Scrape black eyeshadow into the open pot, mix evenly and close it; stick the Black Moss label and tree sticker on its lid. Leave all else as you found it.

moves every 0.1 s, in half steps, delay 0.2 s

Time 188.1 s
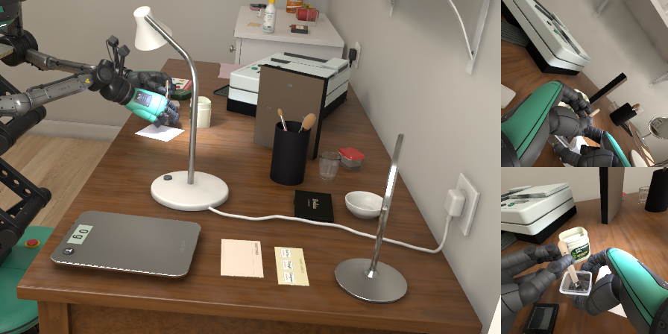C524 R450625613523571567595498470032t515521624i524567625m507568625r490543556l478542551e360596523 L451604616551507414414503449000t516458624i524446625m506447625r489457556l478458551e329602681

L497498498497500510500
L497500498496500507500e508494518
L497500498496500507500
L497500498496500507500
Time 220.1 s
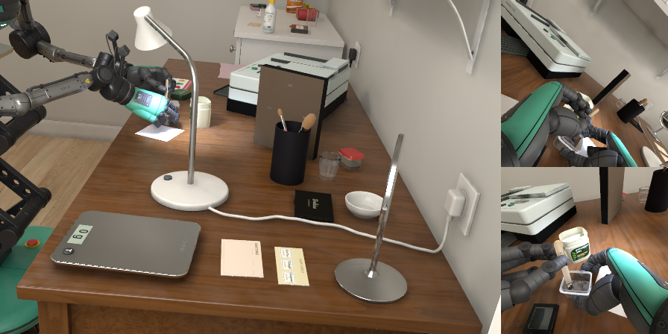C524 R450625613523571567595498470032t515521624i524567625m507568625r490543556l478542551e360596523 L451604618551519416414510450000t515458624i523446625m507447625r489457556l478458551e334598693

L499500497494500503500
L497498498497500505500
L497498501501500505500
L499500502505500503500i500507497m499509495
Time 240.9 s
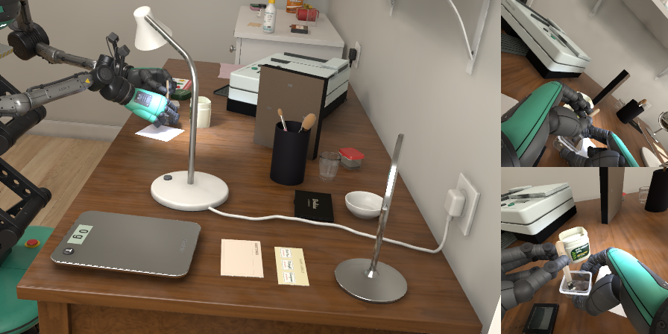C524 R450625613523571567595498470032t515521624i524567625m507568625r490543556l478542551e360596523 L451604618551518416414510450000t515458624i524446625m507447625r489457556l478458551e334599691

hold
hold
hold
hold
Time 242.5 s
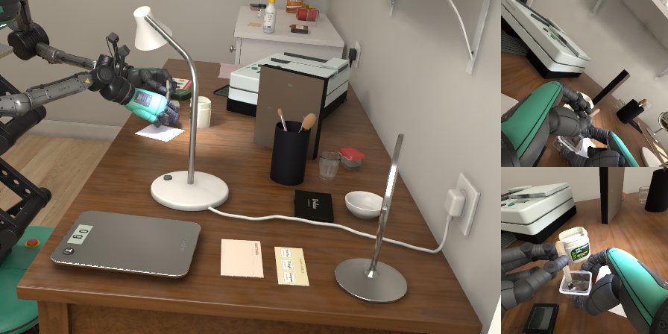C524 R450625613523571567595498470032t515521624i524567625m507568625r490543556l478542551e360596523 L451604618551518416414510450000t515458624i524446625m507447625r489457556l478458551e334599691

hold
hold
hold
hold
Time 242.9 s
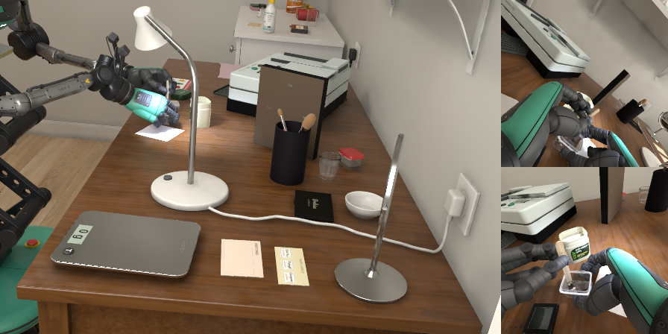C524 R450625613523571567595498470032t515521624i524567625m507568625r490543556l478542551e360596523 L451604618551518416414510450000t515458624i524446625m507447625r489457556l478458551e334599691

hold
hold
hold
hold
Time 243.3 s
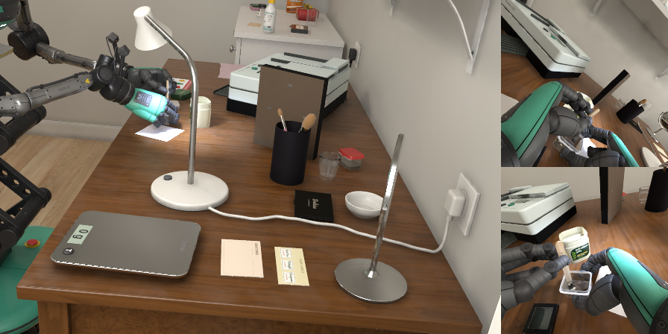C524 R450625613523571567595498470032t515521624i524567625m507568625r490543556l478542551e360596523 L451604618551518416414510450000t515458624i524446625m507447625r489457556l478458551e334599691

hold
hold
hold
hold
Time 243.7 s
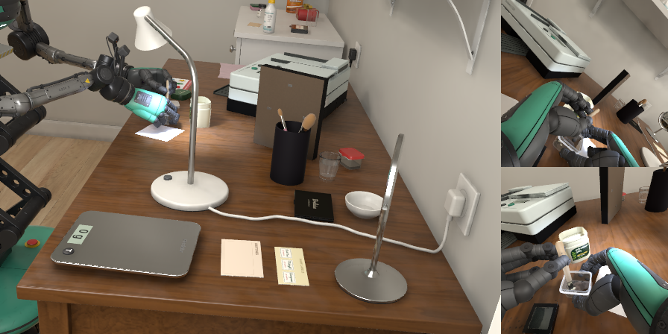C524 R450625613523571567595498470032t515521624i524567625m507568625r490543556l478542551e360596523 L451604618551518416414510450000t515458624i524446625m507447625r489457556l478458551e334599691

hold
hold
hold
hold
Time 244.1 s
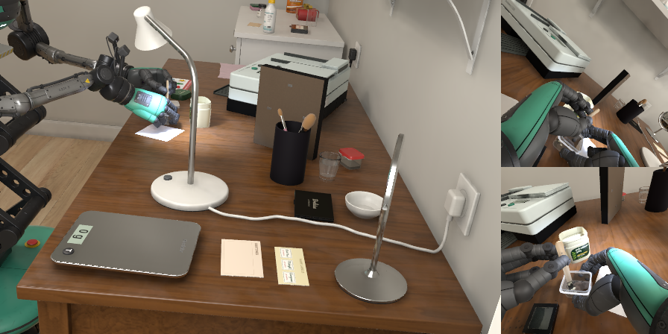C524 R450625613523571567595498470032t515521624i524567625m507568625r490543556l478542551e360596523 L451604618551518416414510450000t515458624i524446625m507447625r489457556l478458551e334599691

hold
hold
hold
hold
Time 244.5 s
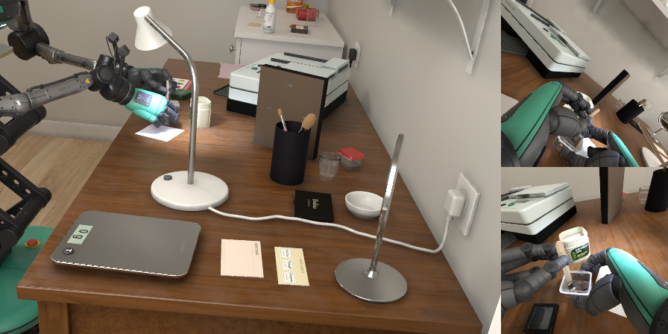C524 R450625613523571567595498470032t515521624i524567625m507568625r490543556l478542551e360596523 L451604618551518416414510450000t515458624i524446625m507447625r489457556l478458551e334599691

hold
hold
hold
hold
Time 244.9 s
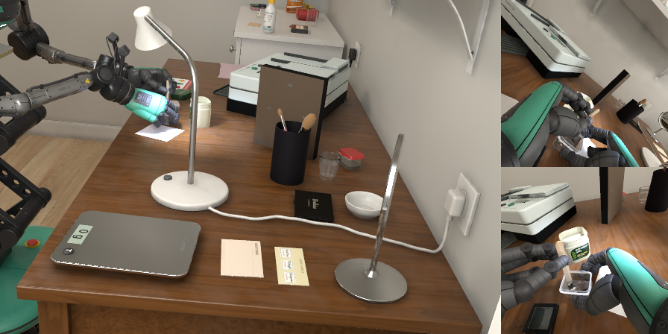C524 R450625613523571567595498470032t515521624i524567625m507568625r490543556l478542551e360596523 L451604618551518416414510450000t515458624i524446625m507447625r489457556l478458551e334599691

L500502500502500501500
L499504502
L499502502502500504500
L499502502503500506500
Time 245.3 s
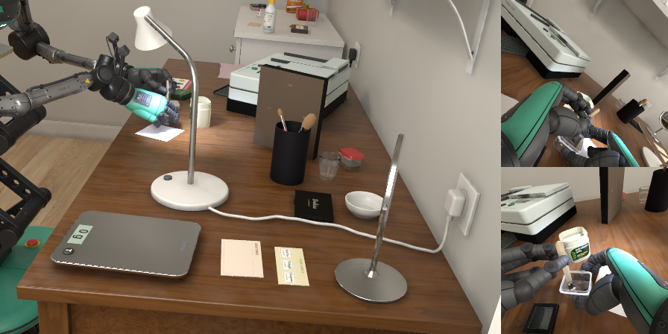C524 R450625613523571567595498470032t515521624i524567625m507568625r490543556l478542551e360596523 L451604618551518416414510450000t515458624i524446625m507447625r489457556l478458551e334599691

L499502502503500506500
L497502501500500507500
hold
L498502499497500501500e500500500
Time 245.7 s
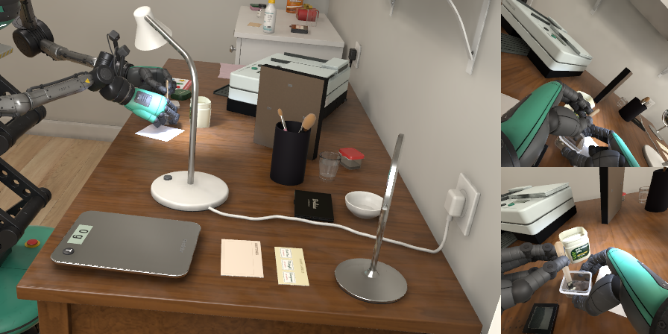C524 R450625613523571567595498470032t515521624i524567625m507568625r490543556l478542551e360596523 L451604618551521416414508450000t516458624i524446625m507446625r489457556l478458551e336597695

L499502497496500500500e495504493
L499502497494500499500e493506489
L501502498495500497500e489508482
L503502499496500495500e486510476
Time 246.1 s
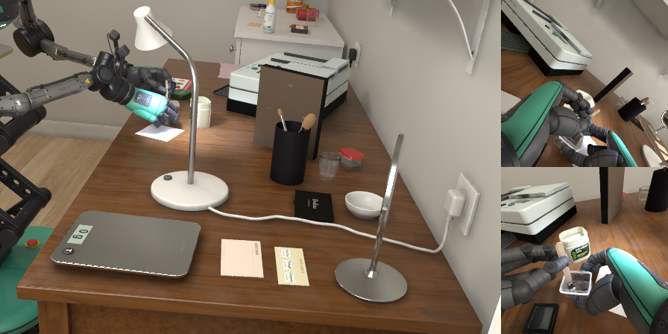C524 R450625613523571567595498470032t515521624i524567625m507568625r490543556l478542551e360596523 L451604618550520416414506450000t515458624i524447625m507446625r489457556l478458551e337597695

L504502500498500492500e485512473
L503502499500500493500
L502502501500500496500
L502502501503500495500
